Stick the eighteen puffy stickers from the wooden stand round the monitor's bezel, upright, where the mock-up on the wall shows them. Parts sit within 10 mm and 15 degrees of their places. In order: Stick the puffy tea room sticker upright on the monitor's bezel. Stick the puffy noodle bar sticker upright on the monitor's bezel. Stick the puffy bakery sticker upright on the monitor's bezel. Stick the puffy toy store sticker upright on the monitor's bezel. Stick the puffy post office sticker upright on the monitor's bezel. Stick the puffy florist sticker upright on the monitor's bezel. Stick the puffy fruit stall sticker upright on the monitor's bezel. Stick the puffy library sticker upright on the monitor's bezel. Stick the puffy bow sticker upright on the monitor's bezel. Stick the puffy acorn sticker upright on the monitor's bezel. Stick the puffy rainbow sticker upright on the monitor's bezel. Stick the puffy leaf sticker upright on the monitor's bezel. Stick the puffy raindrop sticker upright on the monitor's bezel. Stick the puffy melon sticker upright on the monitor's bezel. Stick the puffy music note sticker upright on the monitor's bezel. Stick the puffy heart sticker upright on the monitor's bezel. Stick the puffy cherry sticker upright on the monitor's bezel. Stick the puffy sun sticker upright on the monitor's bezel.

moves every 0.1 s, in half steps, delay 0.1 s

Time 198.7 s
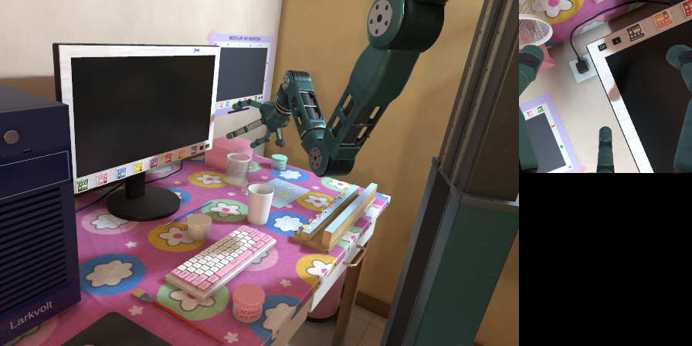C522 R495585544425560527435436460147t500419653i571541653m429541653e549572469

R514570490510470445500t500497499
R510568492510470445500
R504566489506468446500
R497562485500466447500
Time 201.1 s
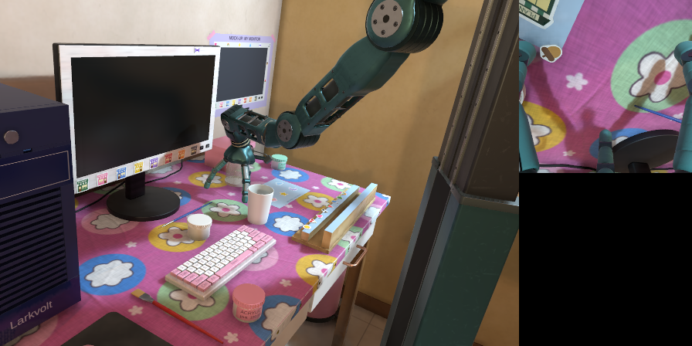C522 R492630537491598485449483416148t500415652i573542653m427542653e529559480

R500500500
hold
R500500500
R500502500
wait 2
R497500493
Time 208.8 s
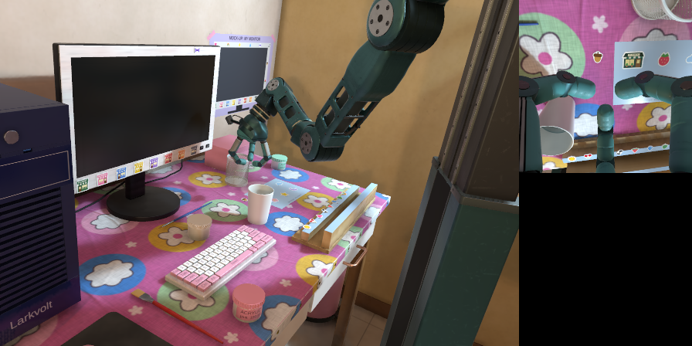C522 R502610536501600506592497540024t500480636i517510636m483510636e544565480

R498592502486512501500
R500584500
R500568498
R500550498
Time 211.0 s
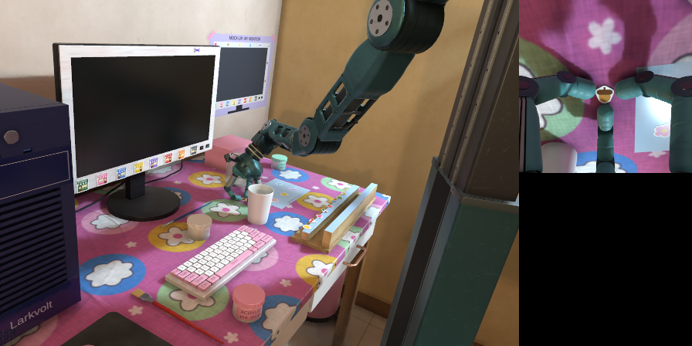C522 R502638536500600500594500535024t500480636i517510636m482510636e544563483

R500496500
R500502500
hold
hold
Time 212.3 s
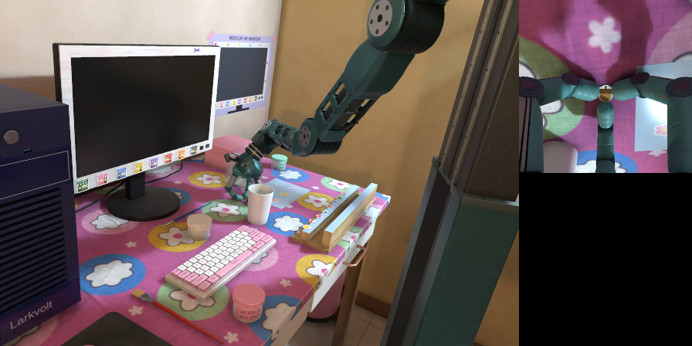C522 R502637536500600500594500535017t500484636i514508636m485508636e544563483

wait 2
R500496500
R500488498
R505470495501502508500
R509448494504502521500i498499499
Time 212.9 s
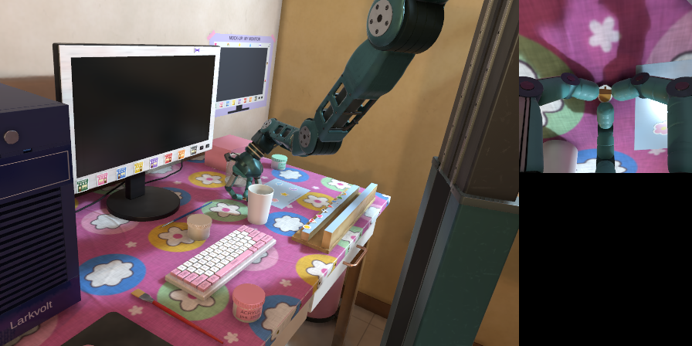C522 R502635535499600500594501535017t500483636i514508636m485508636e545565481

R509426496510500532500
R504408503517496540500
R491404515525494543500
R479406525530494546500
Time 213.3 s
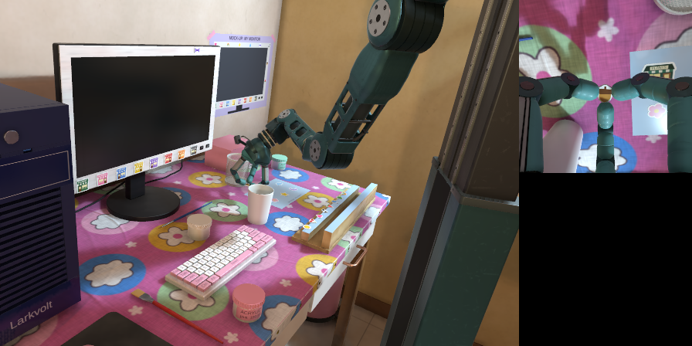C522 R502618536474596510591520537017t500483636i514508636m485508636e553571473

R473406527532494547500
R473406525532496547500
R471404523532496547500
R471404523534496545500
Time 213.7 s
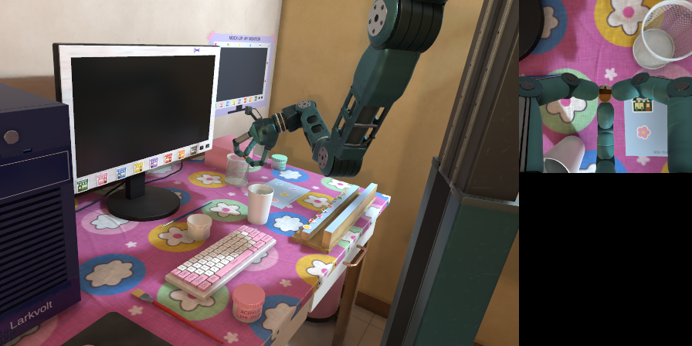C522 R496597542443577529579540547017t500483636i514508636m485508636e557573470

R472404521534496545500
R470404521534498545500
R468404520533500543500
R466404520533500543500
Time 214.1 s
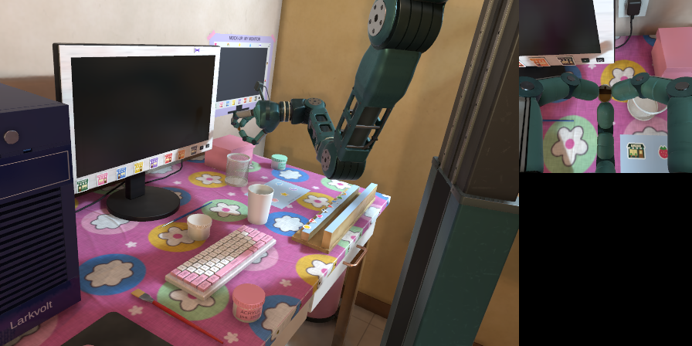C522 R489575547422545544562549561017t500483636i514508636m485508636e557573469

R464408520531500540500
R461418521530500536500
R454440528523502529500
R447464533516504521500
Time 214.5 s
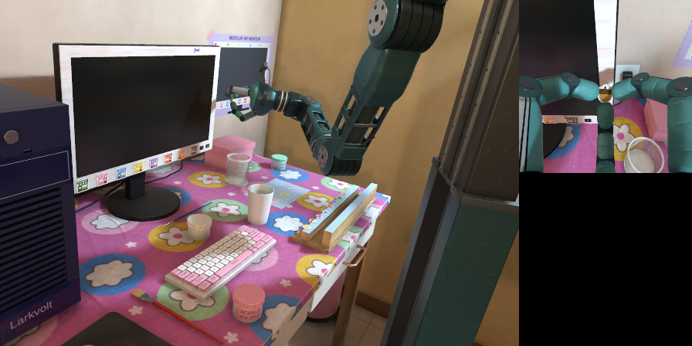C522 R480555552414511550548550572017t500483636i514508636m485508636e554571474

R450482529509504516500
R461492521504504509500
R477496512
R493498503502500500500
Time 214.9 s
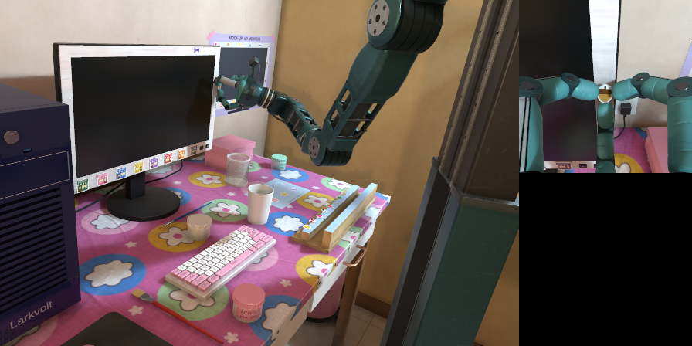C522 R471551558415499553545550574017t500483636i514508636m485508636e549567478

hold
hold
R498502502
R495502505
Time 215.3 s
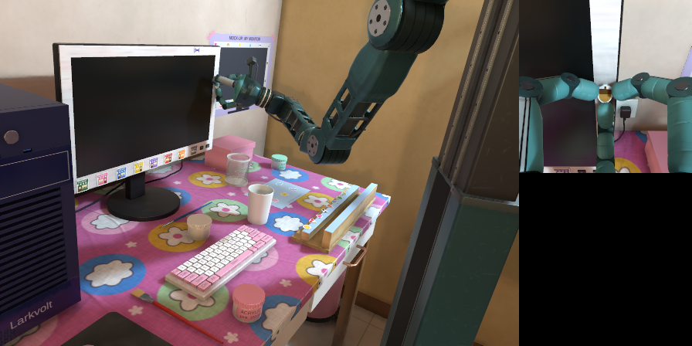C522 R470551558415499553545550574017t500483636i514508636m485508636e549567479

hold
hold
hold
Rt500503498i496497498m504496497
Rt500506496i493495495m508494494
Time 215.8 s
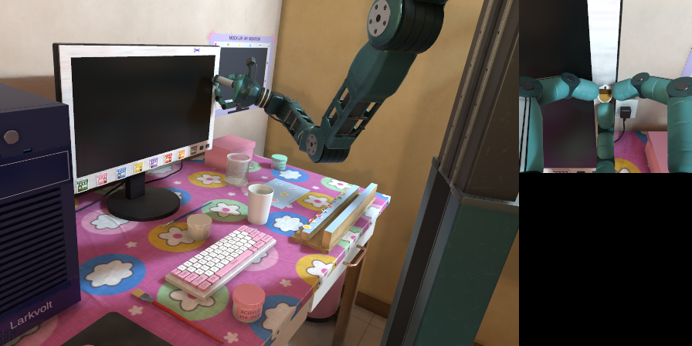C522 R470551558415499553545550574017t500483636i514508636m485508636e549567479

Rt500507495i491494494m509493493
Ri491494494m509493493
R498498502i491494494m509493493
R495498503500500502500i491494494m509493494
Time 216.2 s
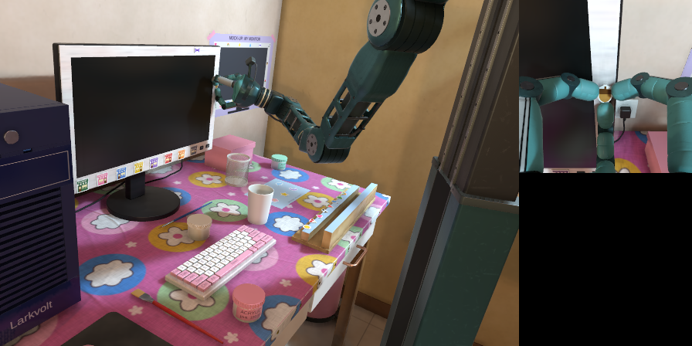C522 R470551558415499553545550574016t500483636i514508636m485508636e549567479

R495500503m509493493
Ri491494494m509493494
Ri491494494m509493493
Rt500507496i491494494m509493493
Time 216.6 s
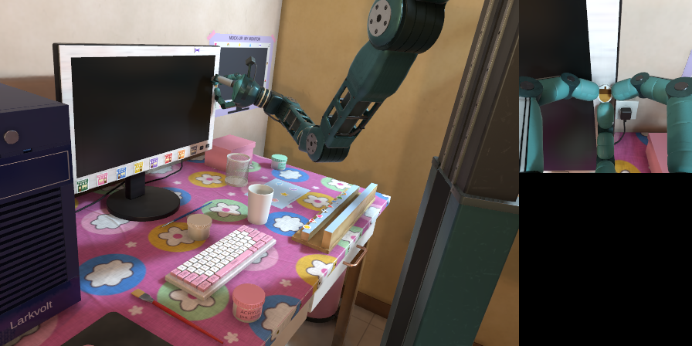C522 R469551559415498553545550574016t500483636i514508636m485508636e548567480

Ri491494494m509493493
Ri491494494m509493493
R495500503i491494493m509493493
Ri491494493m509493493
Ri491494494m509493493
Ri491494494m509493493
Ri491494494m509493493
R498502502i491494494m509493493
Ri491494494m509493493
Ri491494493m509493493
Ri491494493m509493493
R500500500i491494493m509493493
Ri491494493m509493493
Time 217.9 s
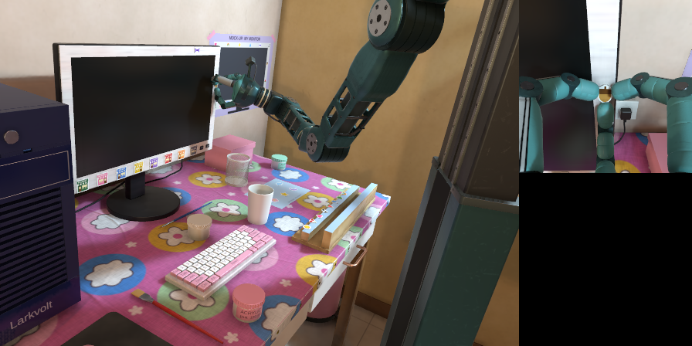C522 R469551559415498553545550574016t500483636i514508636m485508636e548567480

Ri491494493m509492493
Ri491494494m509492493
Ri492494494m508493494
R498500502t500503498i496497497m504496497
R496500501t500499500i499500500m501500500
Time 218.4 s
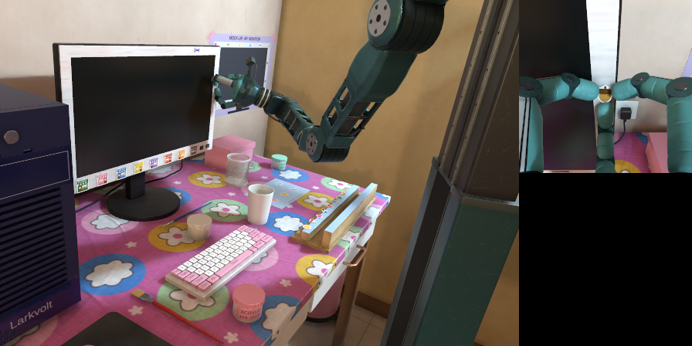C522 R469551559415498553545550574016t500483636i514508636m485508636e548567480

R495500503i501501500m499501500
Rt500498500
R498500502t500499500
R498500500
R500500500t500499501
Rm499501501
hold
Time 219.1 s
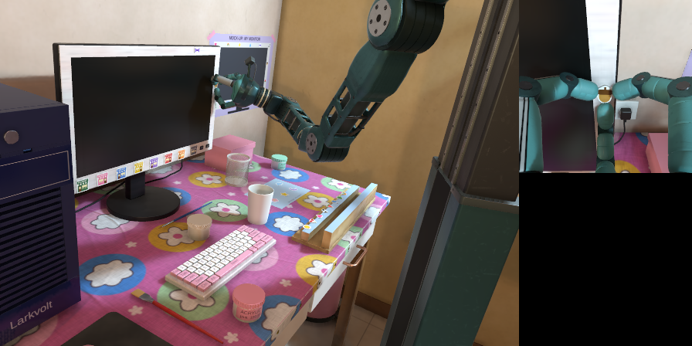C522 R469551559415498553545550574019t500482636i515509636m485509636e548566480

hold
R503500496t500496500i502501500m497502500
R510500492
R532504483497502495500t500498500i502501500m498501500
R555508476489502492500i502501500
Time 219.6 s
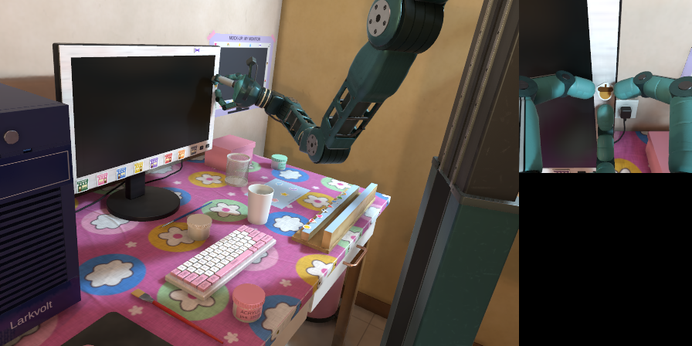C522 R472552557415500553546550573024t500479636i516510636m482510636e550568477

R582520473482504488500
R600534476474508485500
R608550488469512482500
R606560497467516480500
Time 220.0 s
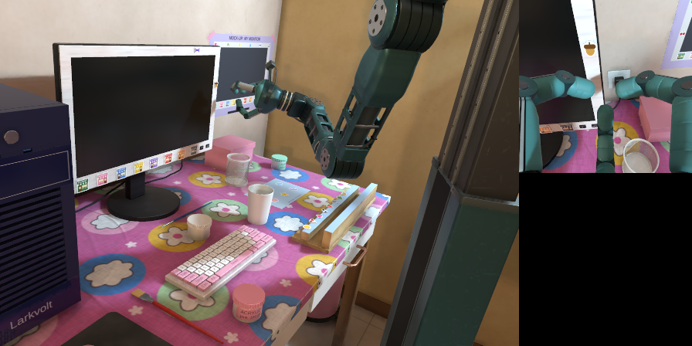C522 R493559552420519556556557560025t500479636i518510636m482510636e559574467

R605564503465518479500
R605564505463518479500
R603562503464518477500
R604562501462520477500
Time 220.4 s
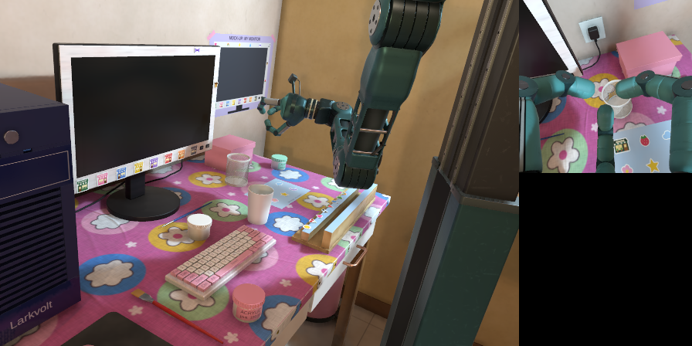C522 R516574553433547557572560536025t500479636i518510636m482510636e565575463

R604562501462522477500
R604562501462522477500
R602560499462522477500
R602558497462524477500
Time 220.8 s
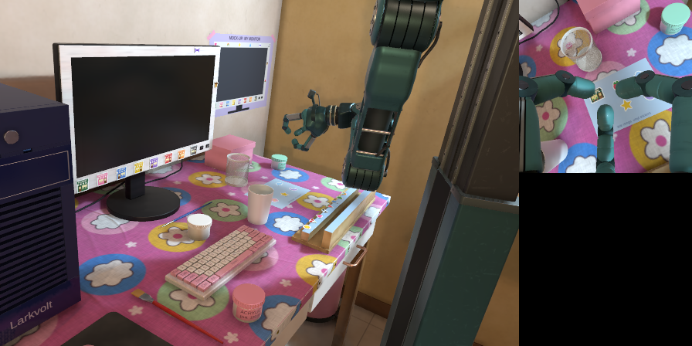C522 R540588553451572549585553507025t500479636i518510636m482510636e569575464

R603558495462524475500
R601558494462524475500
R601558492462526475500
R600558490462526475500
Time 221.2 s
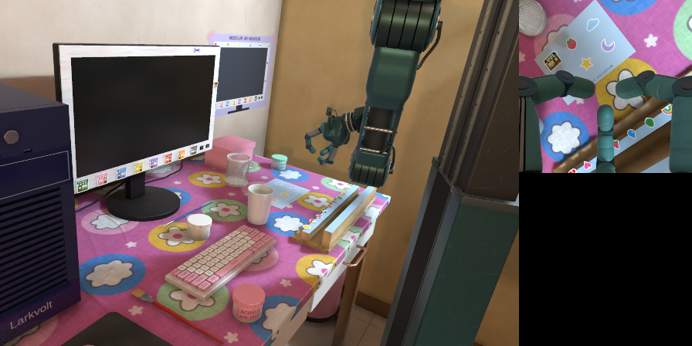C522 R563602551474591533591534477025t500479636i518510636m482510636e574573468

R594558489462526477500
R583558491464524477500
R562562493469522480500
R539566497477518483500
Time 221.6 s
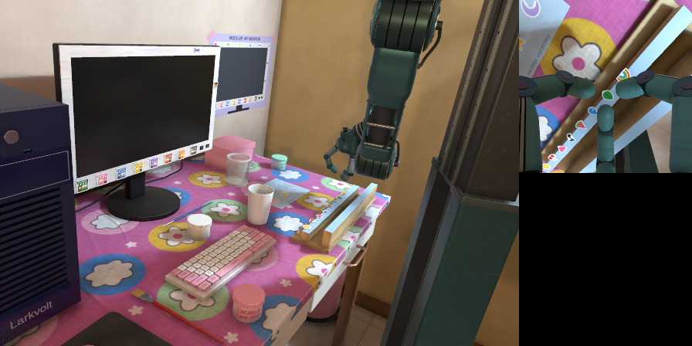C522 R581615548493599510588511455025t500479636i518510636m482510636e578570473

R521560498482512488500
R508546499487506492500
R502524500
hold
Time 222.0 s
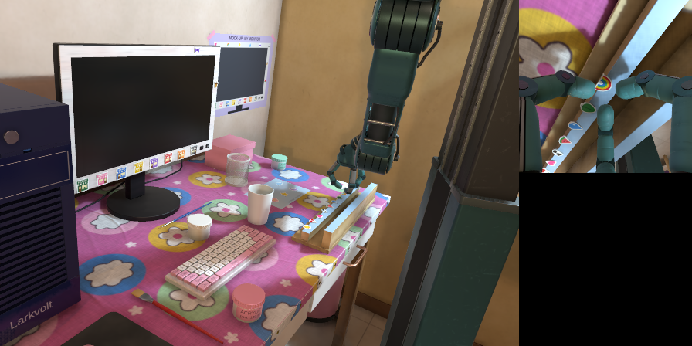C522 R584625548500600500586500449025t500479636i518510636m482510636e578569476

hold
hold
R500506500t500501500i499500500
R500510500t500505498i494496497m506497497
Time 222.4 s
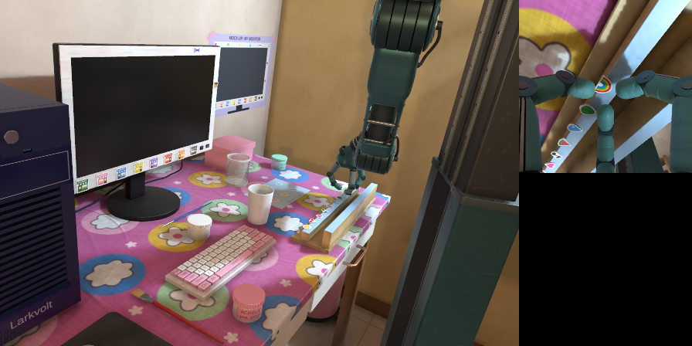C522 R584626547500600500586500449025t500479636i518510636m482510636e578569476

R500510500t500502500i498499500m502499500
R500510500t500504498i495497497m505497497
R500510500t500509495i489494493m511494493
R500508500t500501500i499499500m501499500
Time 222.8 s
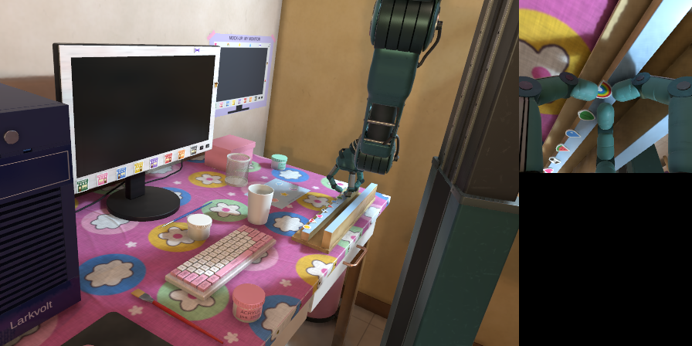C522 R584628547500600500586500449011t500485634i511506633m488507633e578569476

Rt500497503i504503504m496502504
hold
Rt500496503
hold
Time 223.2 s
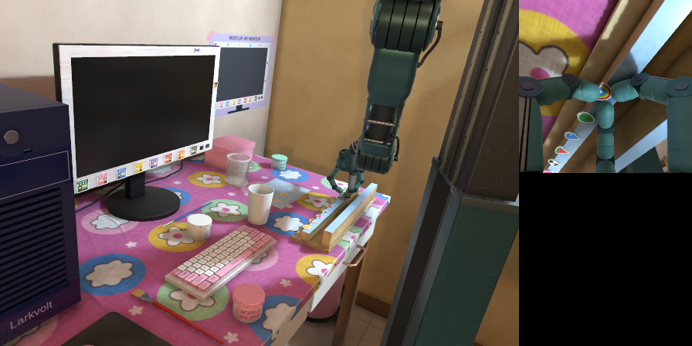C522 R585628548500600500586500449017t500484635i515508636m485509636e578569476

Rt500497502
R500498500t500497503
R500494500t500498501
R500498500t500501500
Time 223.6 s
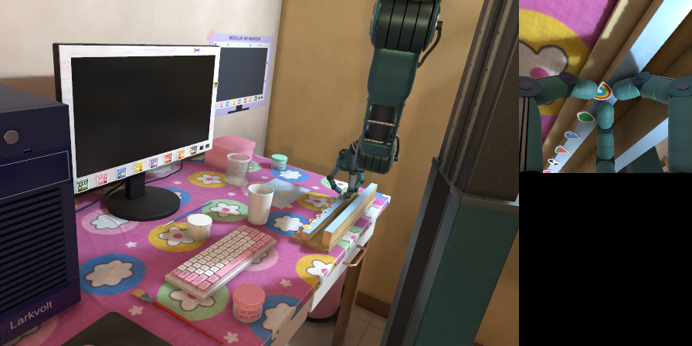C522 R585628548500600500586500449019t500481637i515509637m485509637e578569476

Rt500501499
R500502500
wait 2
R498498500
R498496500
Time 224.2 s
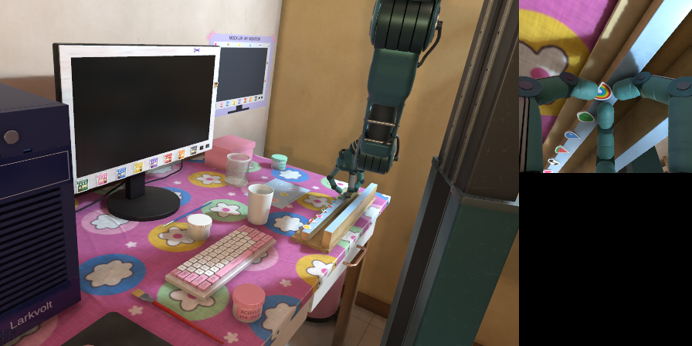C522 R585628548500600500586500449019t500482636i515509637m485509637e578569476

hold
R500502500
hold
hold
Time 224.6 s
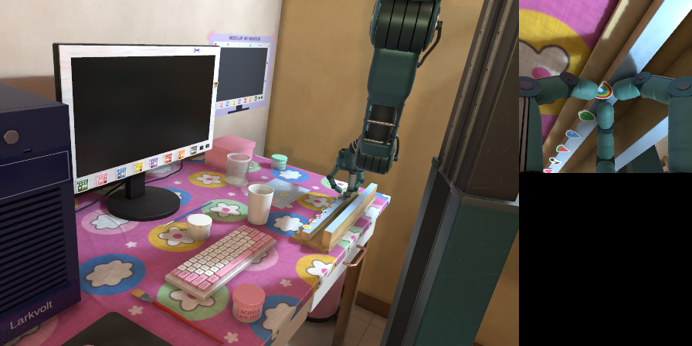C522 R584628548500600500586500449019t500482636i515509637m485509637e578569476

hold
Rt500505500i496497500m504497500
hold
Rt500505500i495497500m505497500
Rt500499500i499500500m505497500
